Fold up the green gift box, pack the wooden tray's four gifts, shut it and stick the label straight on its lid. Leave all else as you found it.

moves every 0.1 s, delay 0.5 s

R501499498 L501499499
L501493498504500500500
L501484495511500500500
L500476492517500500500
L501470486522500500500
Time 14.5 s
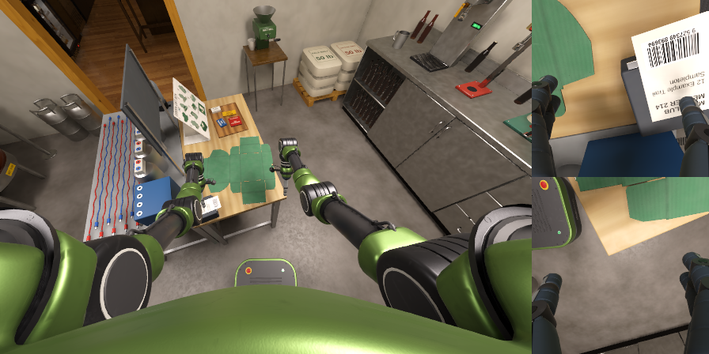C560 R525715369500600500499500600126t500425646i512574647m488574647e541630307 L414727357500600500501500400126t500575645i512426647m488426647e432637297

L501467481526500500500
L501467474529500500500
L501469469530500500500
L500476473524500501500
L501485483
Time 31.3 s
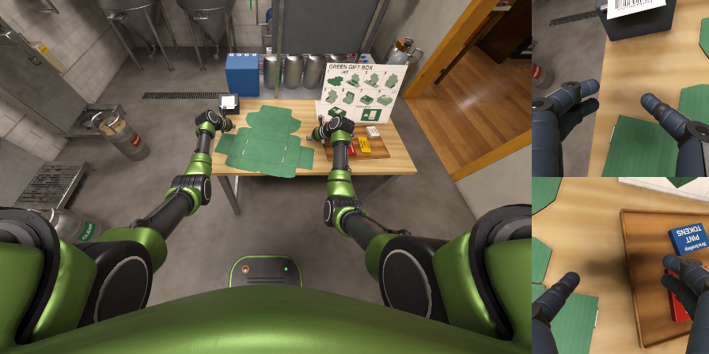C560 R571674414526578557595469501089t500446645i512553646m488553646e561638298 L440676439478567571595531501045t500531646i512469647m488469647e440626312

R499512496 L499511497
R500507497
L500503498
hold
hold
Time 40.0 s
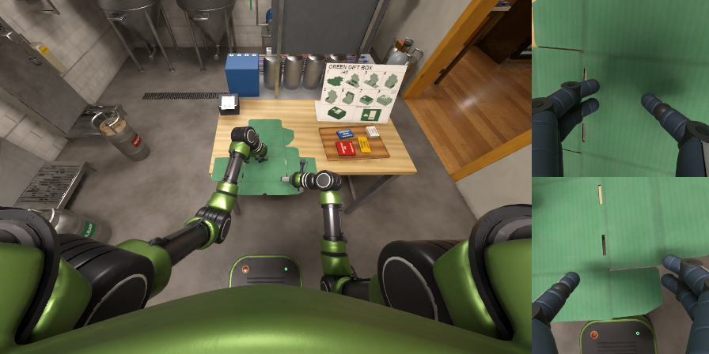C560 R529680349490586550599512500089t500446645i512553646m488553646e554652236 L484685383480596521598520501045t500532646i512469647m488469647e455642289

R496547490521505501500 Lt500505502
R499542499522505500500
R501532507521505500500 Lt500506502
R502518515517505499500 Lt500507502
R501504519513505499500 Lt500508503
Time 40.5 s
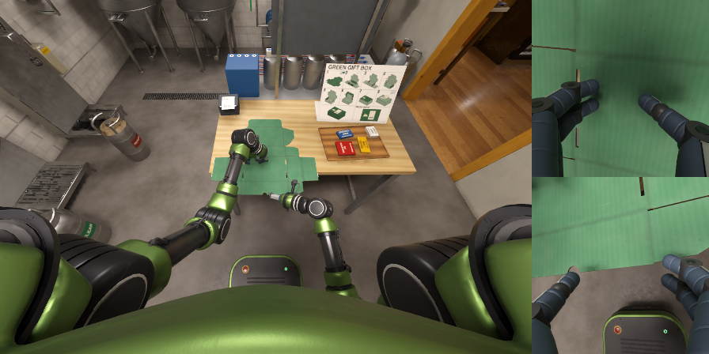C559 R517686335480579558597524500089t500446645i512553646m488553646e558648220 L484687385482596522598518500042t500528644i512469647m488469647e455642290

R501488516507506499500
R500475510502507499500 Lt500509503
R500466506496509497500
R500462508493511495500 Lt500510502
R500460514490512493500t500499500 Lt500510502
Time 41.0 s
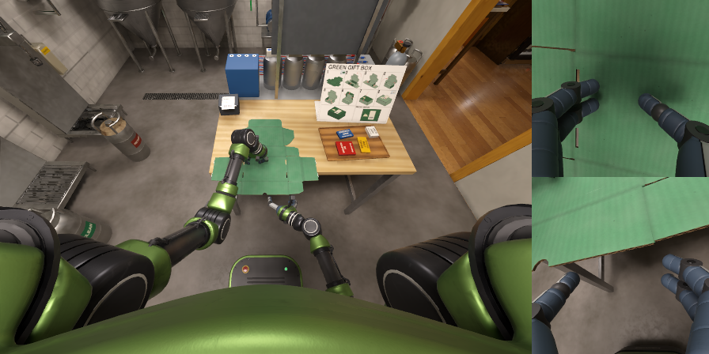C559 R517700338485559580597524500089t500446645i512553646m488553646e563646214 L484686384483596522598518500042t500528644i512469647m488469647e455642290

R500459521489512491500 Lt500510502
R502463528488511488500 Lt500511502
R503469534488510485500t500497500
R504476538488506484500 Lt500511502
R504483540487503485500t500497500 Lt500511502
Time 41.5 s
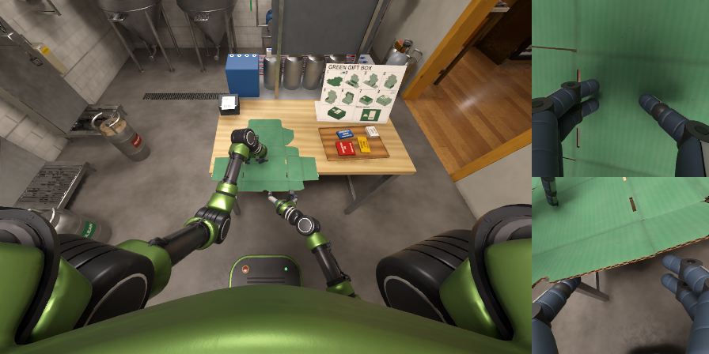C559 R517688341497562578598518489088t500448645i512553646m488553646e566646216 L484686385483596522598518500043t500529645i512469647m488469647e454642290

R505492540487499486500t500498500
R505499538487497487500 Lt500511502
R505505534488495489500
R504508528490495492500
R503506518493497495500t500502500 Lt500512502
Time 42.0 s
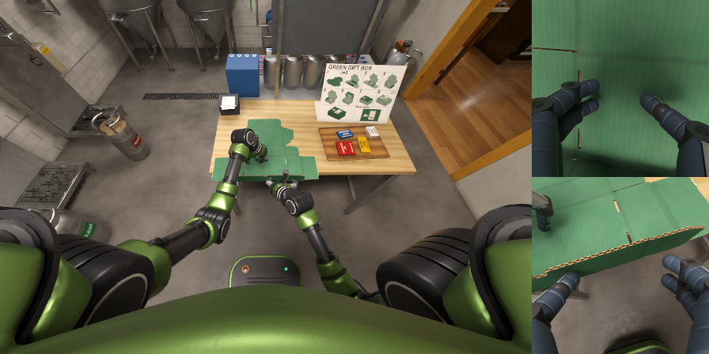C559 R518677353517573566598496479091t500445645i512553646m488553646e560652235 L484686385483596522598518501044t500531645i512469647m488469647e455642290

R503503508496500498500
R504499494500505502500t500501501
R506494482503509506500 Lt500511502
R505494481503509506500t500502501
R504495486t500503501
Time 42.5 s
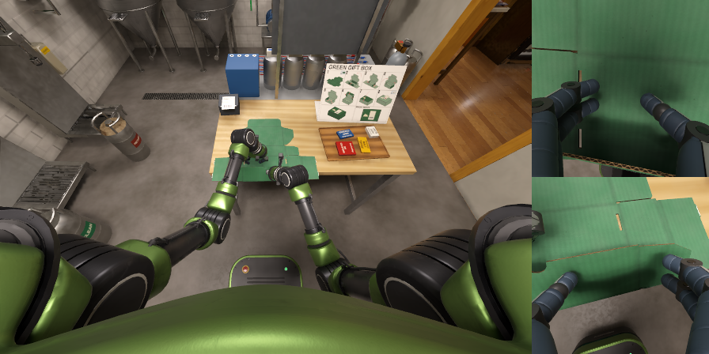C559 R519678365523580556597481488091t500445645i512553646m488553646e552653253 L484686385483596522598518501045t500531645i512469647m488469647e455642290

hold
R501500499500502500500
R501500500t500502500
hold
hold
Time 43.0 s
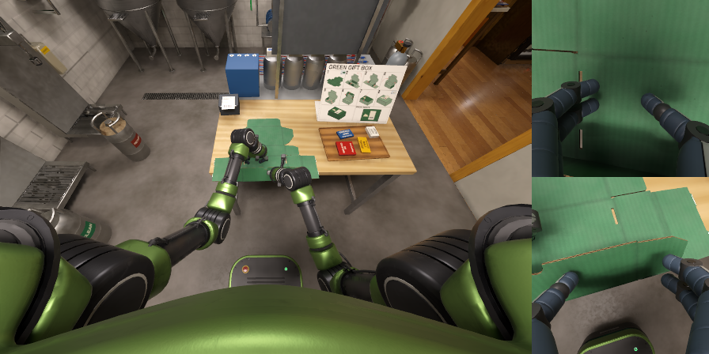C559 R520676360521580556597487481091t500445646i512553646m488553646e554653248 L484686385483596522598517501045t500531645i512469647m488469647e455642290

R507501487499503506500
R515504475499504512500
R529510468499504515500 Lt500512502
R542515471499503513500
R554519481498501509500t500500499
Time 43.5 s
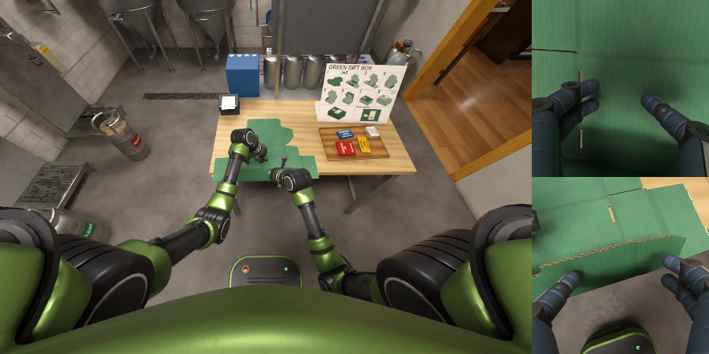C559 R520676359522580556597487480089t500447646i512553646m488553646e554653247 L484686385483596522598517501045t500531645i512469647m488469647e455642290

R562520492496498503500
R562512505494487486500t500499500
R557503516493477472500
R539496528492478473500
R520495536491487483500
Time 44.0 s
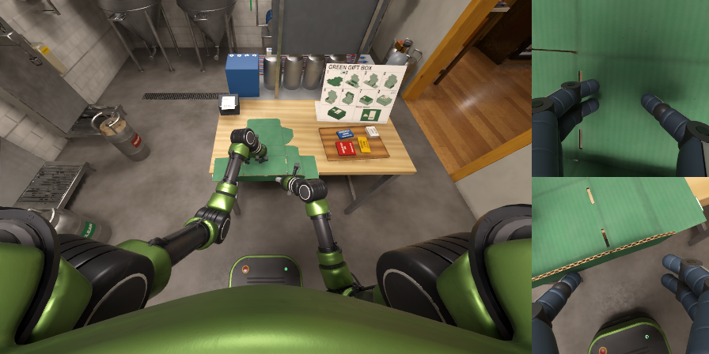C559 R532680349510584554597503477088t500447646i512553646m488553646e556651232 L484686385483596522598518501045t500531645i512469647m488469647e455642290

R502495540490496492500
R491495538490501497500
R482495534489503499500
R475496530488504500500
R469497524486504500500t500499499
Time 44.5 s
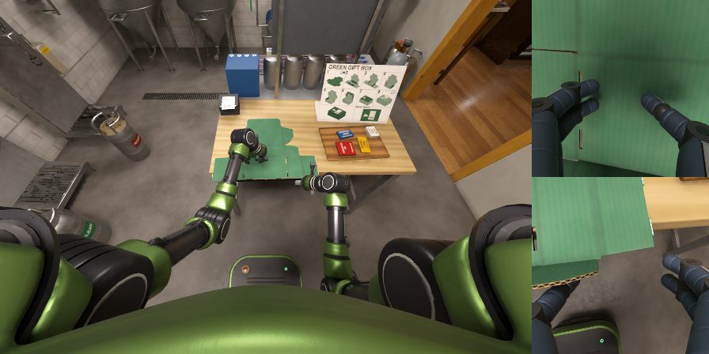C559 R553682356519585549598478499089t500446646i512553646m488553646e554653245 L484686385483596522598518501045t500531645i512469647m488469647e455642290

R463497518485504500500t500497499 Lt500512502
R460498511483505499500
R458499503483505499500t500495499
R461500493484505499500
R466500486487504500500
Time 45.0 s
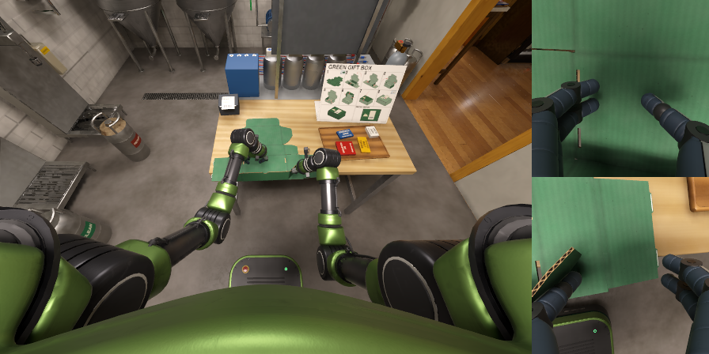C559 R547681368522590536597476501087t500449646i512553646m488553646e553652263 L484686385483596522598518501045t500532646i512469647m488469647e454642290

R473501480489503500500
R479502478492502500500
R485501480
R491501486497501500500
R495500500
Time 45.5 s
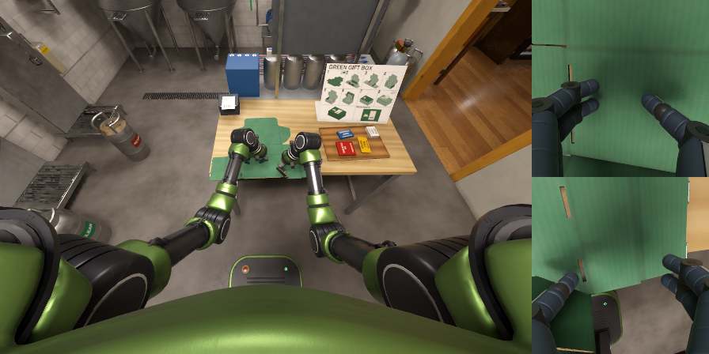C560 R531681369524596512597476500091t500445645i512553646m488553646e549647280 L484686385483596522598517501046t500532646i512469647m488469647e455642290

R497500514t500499500 L498510496
R498498528 L498503496
R499493536 L498494497t500511502
R501479532 L494483499t500510501
R502464524t500501500 L488474504500501501500t500506500
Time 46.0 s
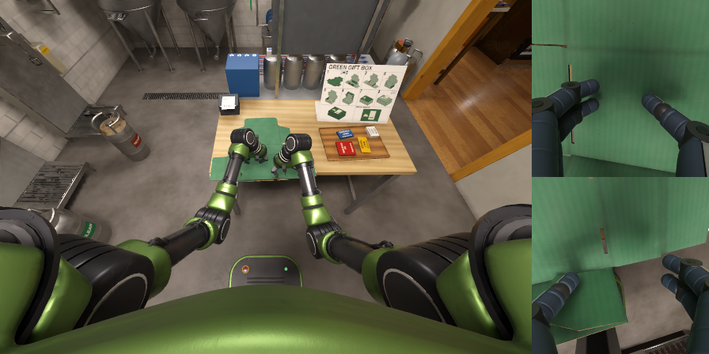C560 R525681362525597504597475500090t500446645i512553646m488553646e547647279 L484686385483596522598517501046t500532646i512469647m488469647e455642290

R501450514 L478474509504501492500t500496499
R497446507500501501500 L470482512507502483500t500491499
R488460502501509503500 L464490514510502476500t500491499
R480480499501517505500 L462494516511503473500t500494499
R475496497502524507500 L462495517512503472500
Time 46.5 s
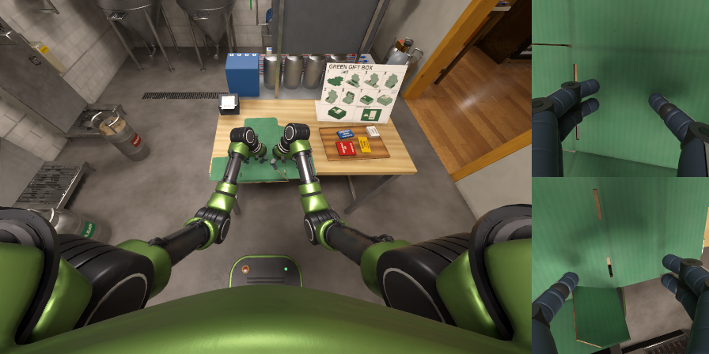C560 R524676373524597503597476500091t500445645i512553646m488553646e545642290 L482682384482596521598519500056t500542647i512469647m488469647e454642289

R474502496502526508500 L463495517512503471500
R474503495502527509500 L463496517511502471500
R474503495502527509500 L463495517511502471500
R474503495503527509500 L463495517512502472500
R473504495503527509500 L463496517512502472500
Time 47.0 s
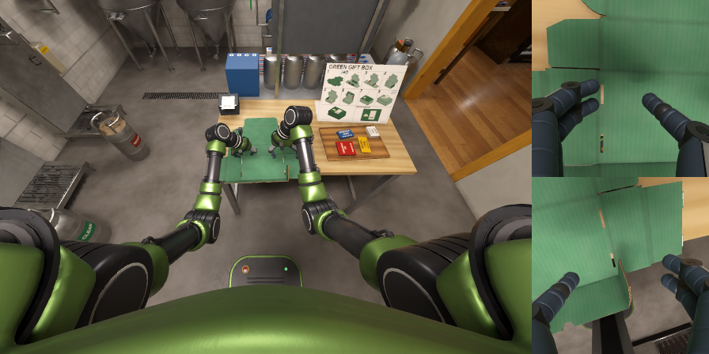C560 R521662375521598502597479489090t500445645i512553646m488553646e544639295 L471677390508595531600492498046t500532646i512469647m488469647e447643288

R474504495503527509500 L463496517512502472500
R475503496502526508500 L466498516511502473500
R483502497502519506500 L478507511508501480500
R490501498 L492516505
L501516501
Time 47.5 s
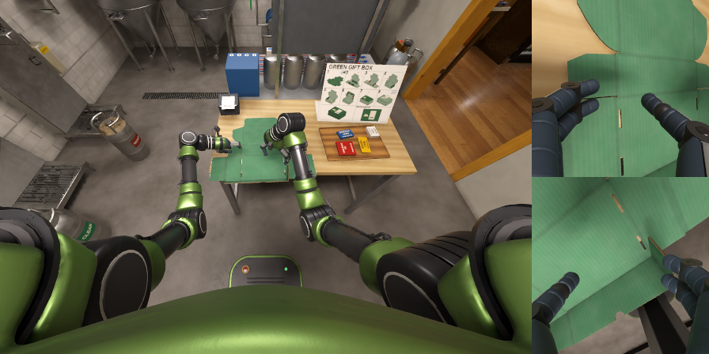C560 R510664374509600499587491452090t500446645i512553646m488553646e542641291 L457675397545577544588454490045t500532646i512469647m488469647e435642289

L504510499
hold
hold
hold
hold
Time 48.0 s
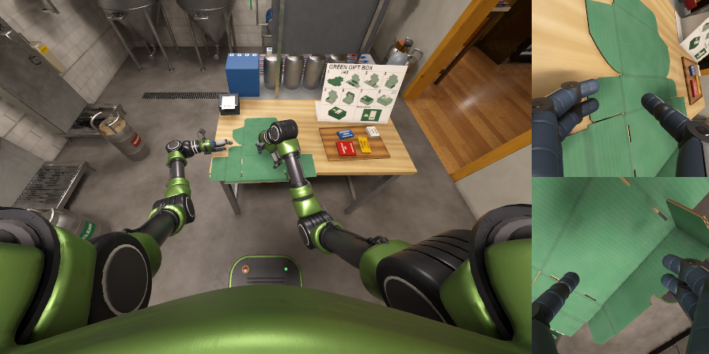C560 R501665373500600500571500429090t500446645i512553646m488553646e541644285 L448678403566555551571432481045t500532646i512469647m488469647e426635299

hold
hold
R502500499 L502499499
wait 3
R495516504500498500500 L493497500500498500500
R490534509500496500500 L486496500500496500500
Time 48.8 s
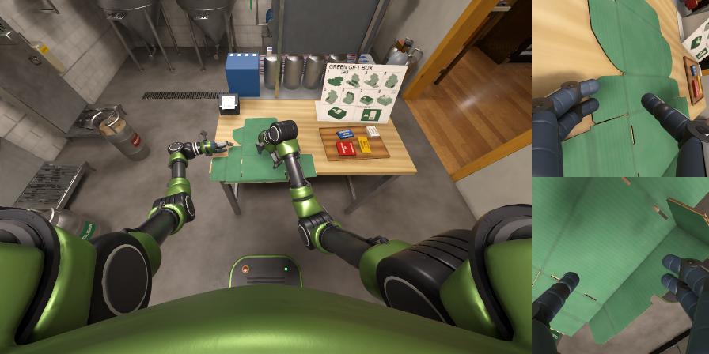C560 R501665373500600500571500430090t500446645i512553646m488553646e541644285 L448679403566555551571432482045t500532646i512469647m488469647e426635299

R490548508 L486496500
R495551505
R499545500 L497498499
R501535499 L500498499
R501524499
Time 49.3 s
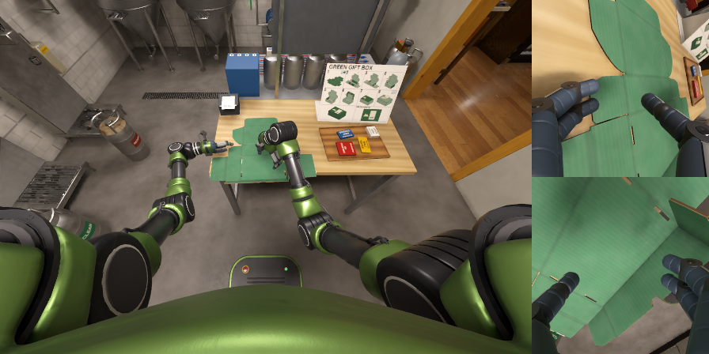C560 R501667374500600500572500430090t500446645i512553646m488553646e541644285 L447679403566555552571432482045t500532646i512469647m488469647e426635299

R501517499502500500500
R501509498507500501500
R501502496513500501500
R501501494518499501500
R502501493521499501500i500499501m500499501
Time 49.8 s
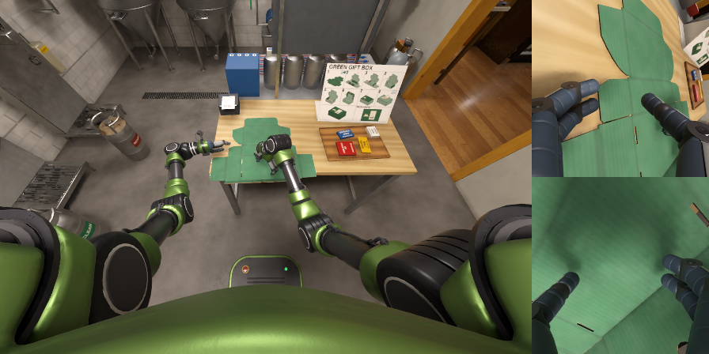C560 R499686375500600500573500432090t500446645i512553646m488553646e541645283 L444678403564555553572432484045t500532646i512469647m488469647e425635298

R502501493521500502500
R502501494520500502500
R502502496514500502500t500500501 L504499500
L507499500
Rt500501501i500500501m500500501 L513499500
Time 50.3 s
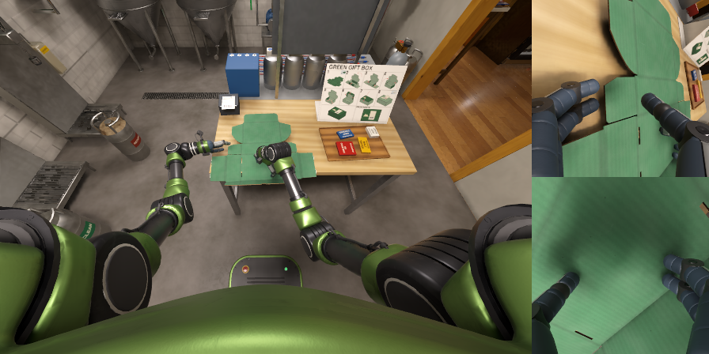C560 R499687375500599517574511433091t500446645i512554646m488553646e543648275 L444678403564555553571432484045t500532646i512469647m488469647e425635299

L517500500
L520500500
L519499500
Rt500501500i500498501m500498501 L514499500
Rt500505500i500495500m500495500
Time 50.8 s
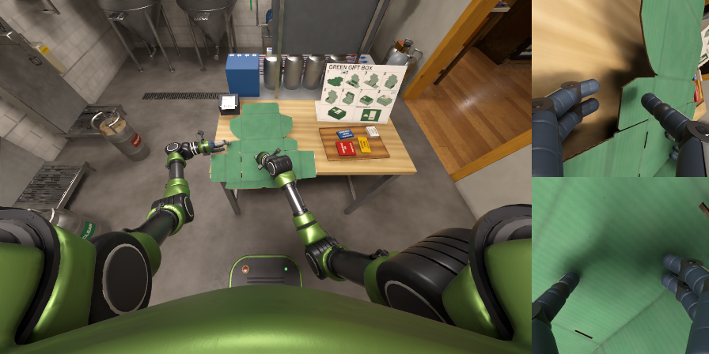C560 R499686374499594533573523436090t500446646i512553646m488553646e546651266 L446678404564555553571432484045t500532646i512469647m488469647e426635299

Rt500506500
Ri500495500m500495500
Ri500497501m500497501
Rt500501500i500498501m500498501
Rt500499500i500499501m500499501
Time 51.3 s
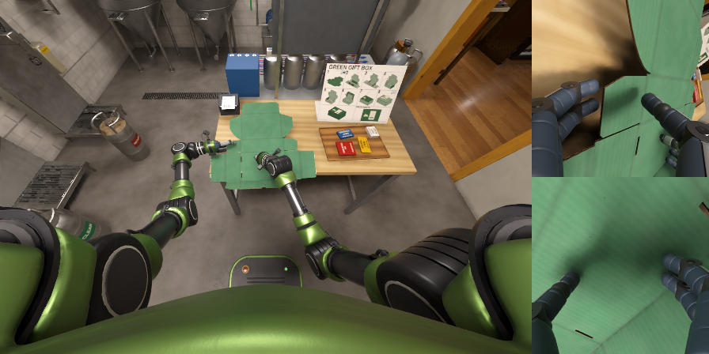C560 R499686374499594533573523436089t500447646i512553647m488553647e546651266 L452678404564555553572432484045t500532646i512469647m488469647e428637297

Rt500498500m500499500
Rt500497500i500499500 L500500500
hold
Rm500500501
Ri500500501m500500501 L501500500
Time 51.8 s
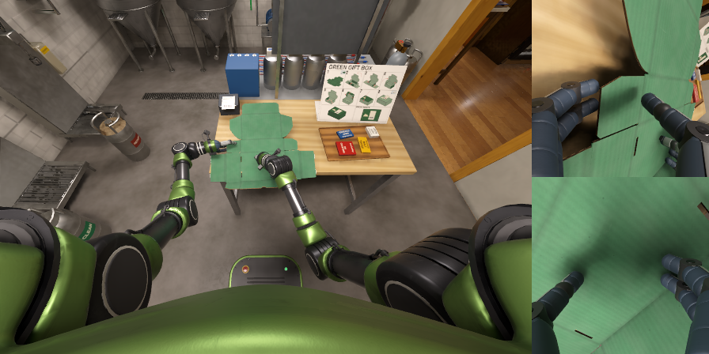C560 R499686374499594533573523436085t500450646i512552647m488552647e546651266 L452678404564555553571432484045t500532646i512469647m488469647e428637298

Rt500498500
hold
R501504500
L502498499500499503500t500495500i500505500m500505500
L503494498499499507500
L505490496497498511500t500495500i500505500m500505500
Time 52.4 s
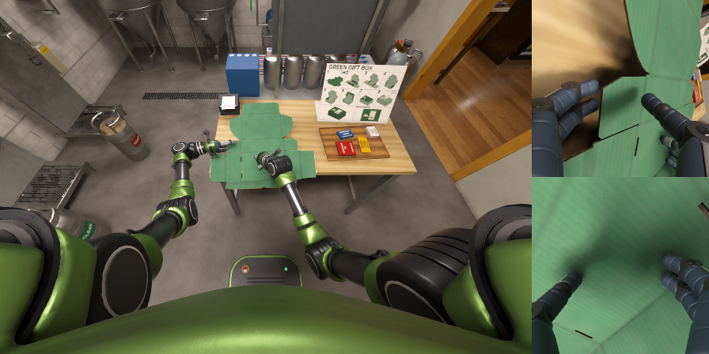C560 R499686374499594533573523436088t500448646i512553646m488553647e546651266 L452678404564555553571432484045t500532646i512469647m488469647e428637298

L506488496497497513500t500495500i500505500m500505500
L506487496496496515500t500495500i500505500m500505500
L507486496496496516500t500495500i500505500m500505500
L509486496496496517500t500495500i500499500m500505500
L510487497497497517500t500495500i500499500m500505500
L511487497497497517500t500495500m500505500
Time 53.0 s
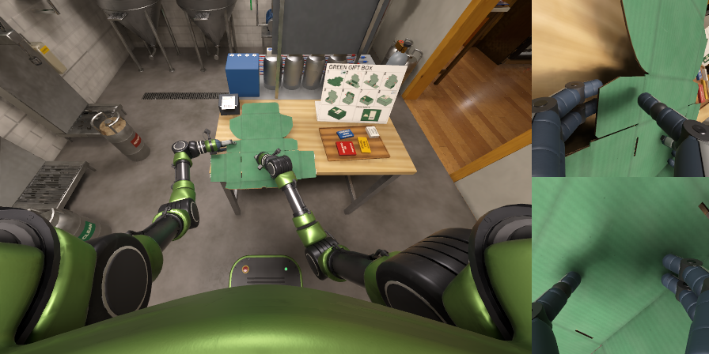C560 R499686374500594533573523436089t500447646i512553647m488553647e546651266 L453677404560559553576436486036t500527646i512474647m488474647e430638295

L512488497498496517500t500495500m500501500
L513489497498496517500t500495500
L514491498498496517500t500495500
L515491499498496517500t500495500m500501499
L516493499498496517500t500495500
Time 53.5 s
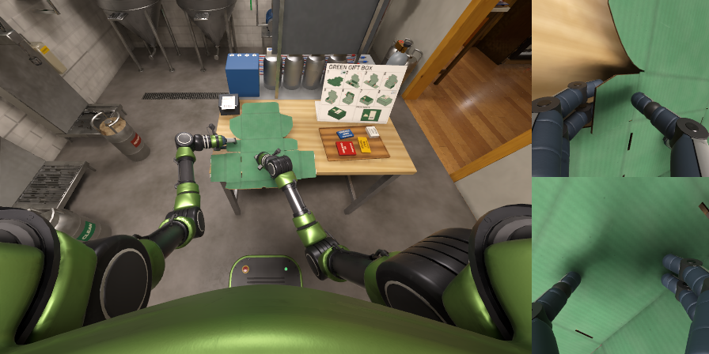C560 R499686374499594534573523436089t500447646i512553647m488553647e546651266 L455673402542574552589454493025t500520646i512475647m488480647e434642290

L515494499499497516500t500495500
L514496499499497514500t500495500
L512497500499498512500t500498499i500504499m500504499
L510498500499498510500t500493496i500508498m500508498
Ri500499500m500499500 L507499500500498507500t500488493i500513496m500514496
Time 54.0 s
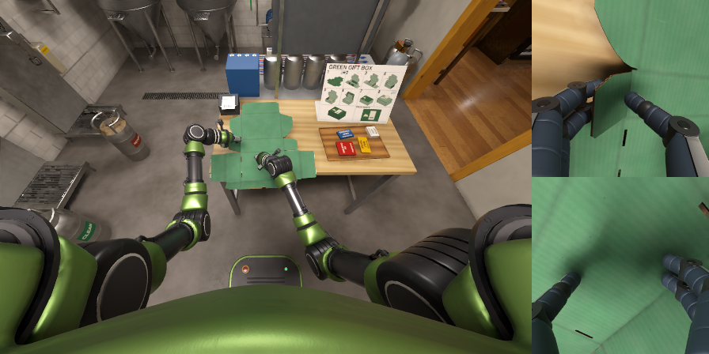C560 R499686374499594534573523436089t500447646i512553647m488553647e546651266 L459669402520584551597477499018t500512646i512475647m488479647e440643289

L504499500500499504500t500486491i500514495m500515494
Lt500490494m500511496
Lt500490495i500509497m500512496
hold
hold
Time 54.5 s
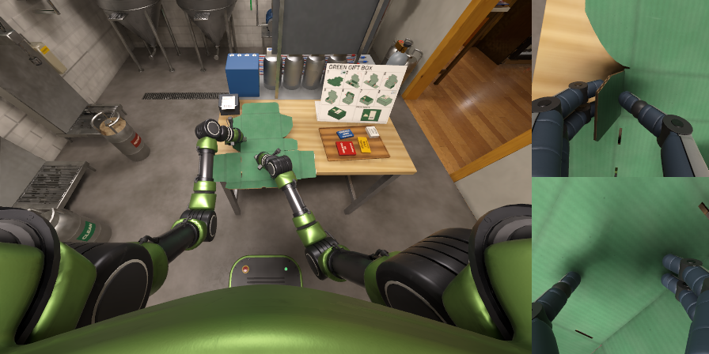C560 R499686374499594533573523436089t500447646i512553647m488553647e546651266 L464667401500587550600498504006t500504643i512479646m488482646e445643290

R501506501497499501500 L503503499503500500500
R501507503493499500500 L506507499506500500500i500510497
R501509504488500500500 L506512499509500500500
R501510505485500500500i500500501 L504515498511500500500
R501512505483500500500 L502517496514500501500
R501513504482499500500m500499501 L502518493516500501500
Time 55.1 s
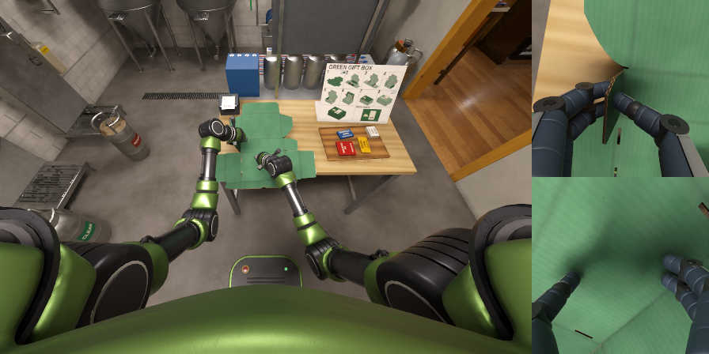C560 R499686374499594534573523436089t500447646i512553646m488553646e546651266 L465667401498587550600500504000t500500641i512484644m488486645e445643290

R501513503484499500500 L502517490519500501500
R502513501486500500500 L501514486521500501500
R502512500491500500500 L501510482521500501500
L501506479517500501500
L501504478508500500500
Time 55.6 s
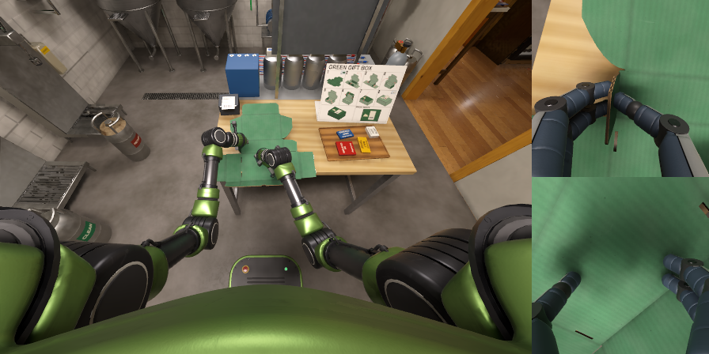C559 R498687376500598518573512433089t500447646i512554646m488554646e543648275 L466671402497580560600500504000t500500642i512485645m488486645e446646284

L501505477498500499500
R502511498 L502507477488500499500
L502510477481500499500t500489494m500513495
L502511479476500499500
L501512482476500499500
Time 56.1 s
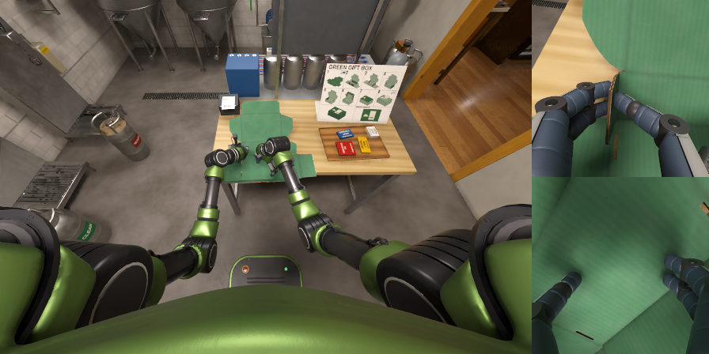C560 R498688377501600500573500432089t500448646i512554646m488554646e541644285 L466675397496559581600501504000t500500642i512485645m488486645e445651265

L500510487481500499500
L500507492
Lt500489494i500508498m500515494
hold
hold
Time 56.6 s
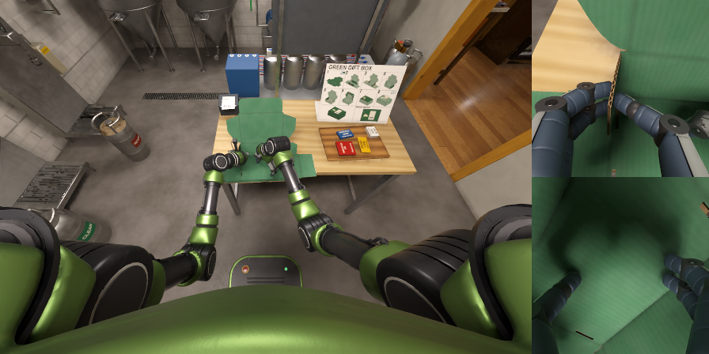C559 R498688377501600500573500432089t500448646i512554646m488554646e541644285 L467678389497572569600500504000t500500642i512485644m488485646e445651266

L501503497493499500500t500490495i500507499
L502504497488497499500t500491496i500505499m500514494
L504502498487493496500t500492496m500513494
L507501499488487492500i500504499m500512495
L509501501489481487500t500493497
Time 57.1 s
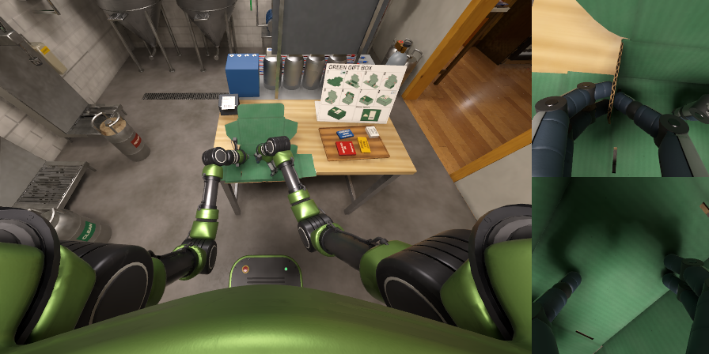C559 R498688377501600500573500432089t500448646i512554646m488554646e541644285 L467679387498580560600500504000t500500642i512486644m488485647e445651268

L511501502488476484500i500503499
L512502503488473480500
L513503504490471478500i500502500
L513504504493471478500t500493496i500501500
L512506504495472480500
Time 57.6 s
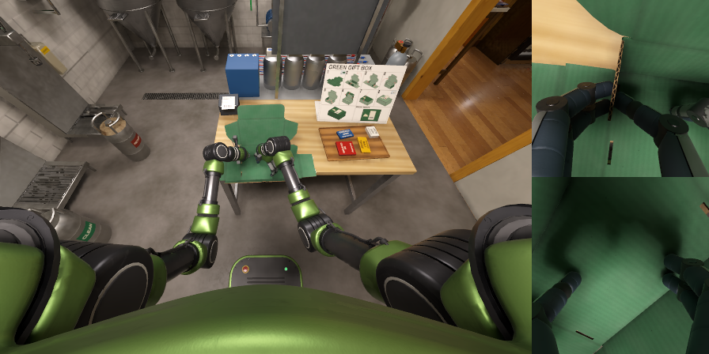C559 R498688377501600500573500432089t500448646i512554646m488554646e541644285 L468679386497587549599496513000t500500642i512486645m488484647e446649273

L509511504496477484500
L507515503497482488500
L504518501
L502520500
L500521500t500491495i500501500m500510496
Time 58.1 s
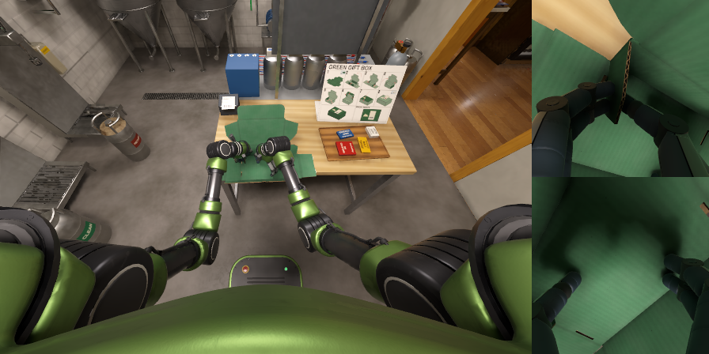C559 R498688377501600500573500432089t500448646i512554646m488554646e541644285 L473680388506592538583474550000t500502643i512486645m488483647e446649274

L500520500m500508498
L500518500t500490495m500505499
hold
hold
hold
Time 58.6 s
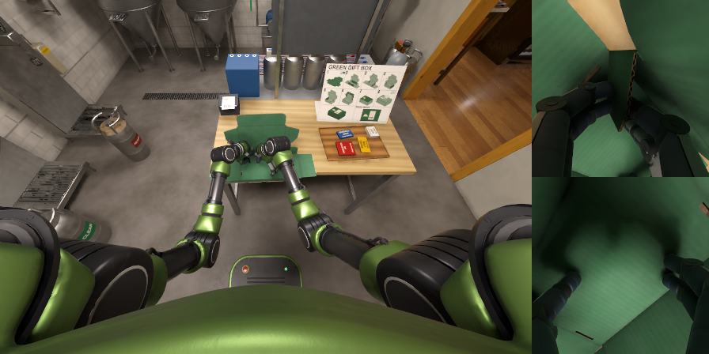C559 R498688377501600500573500432089t500447646i512554646m488554646e540644285 L475683389510592537568466565000t500502643i512486645m488486645e447649273

L500509499
hold
R502506498500499501500 Lt500483490i500506498m500510498
R503497499 Lt500480487i500509497m500513497
R503482500500498501500 Lt500479487i500509497
